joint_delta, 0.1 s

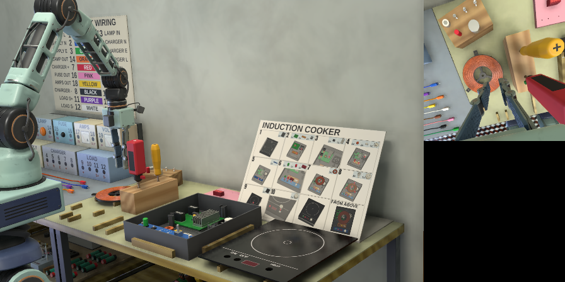R joints -11 31 8 104 -6 45 22, 491 142 139, -1 0 -100, 0 -100 0, 26. Torso joints 378. Base. Camera -723 -1419 613, 71 67 -21, 67 -74 -7

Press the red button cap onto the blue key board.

R488566498381498548503500
